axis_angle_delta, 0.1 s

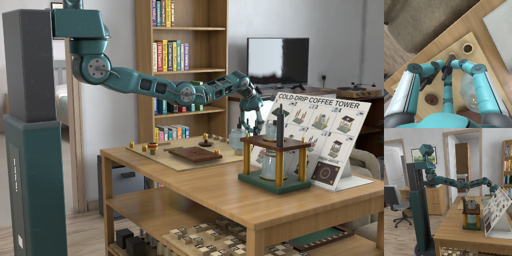R 791 12 922, 25 3 -97, -89 -38 -25, 16, tips 0 -17 151, 14 8 152, -14 8 151. Base. Camera -503 -1444 1273, 55 82 -18, 83 -56 -1

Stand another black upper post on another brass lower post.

position: 0.0 0.0 0.7; rotation: 0.29 -0.96 0.02 0.1; gripper: 0.2; thumb: 0.0 1.5 -0.8; index: -1.9 -1.1 -1.2; middle: 1.8 -1.1 -1.1
